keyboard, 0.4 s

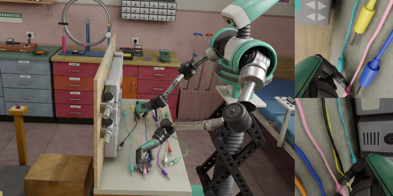R 5 757 1638, -3 73 68, -100 0 -4, 7, tips 15 32 124, 15 63 126, 6 43 75, -10 40 66, -22 39 60. L 34 757 1074, 4 73 -69, 100 0 5, 5, tips 15 -32 124, 15 -61 126, 6 -44 74, -10 -40 66, -22 -39 60. Base. Camera 1590, 2 36 93, 100 -6 0

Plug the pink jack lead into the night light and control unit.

R> r1 x7 thumb -1 3 0 index 0 -2 0 L> r1 x5 thumb 1 -5 -2 index 1 5 -2 middle 0 0 -2 ring 0 0 -1 little 1 0 -2
